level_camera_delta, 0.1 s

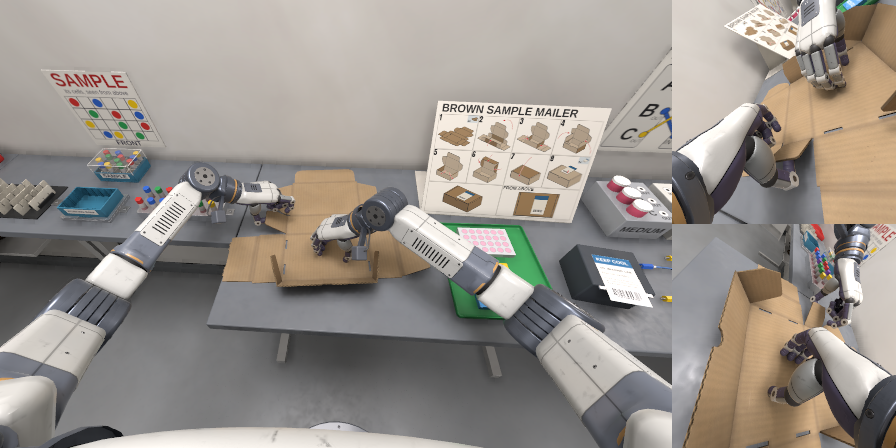R -8 602 403, 0 100 0, -94 0 35, 53, tips 15 12 125, 20 81 125, 4 80 125, -12 81 121, -28 83 109. L -158 587 514, 23 97 9, -91 25 -34, 30, tips 16 -16 107, 16 -78 108, 6 -44 74, -10 -40 66, -22 -39 60. Base. Head 3 50. Camera 620, 0 77 64, 100 0 0

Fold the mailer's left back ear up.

R504514499499500500501t499500500i500499500m500500501r500500500 L524483503503501490499t500500500i500500500m500500500r500500500l500500500 B500500500
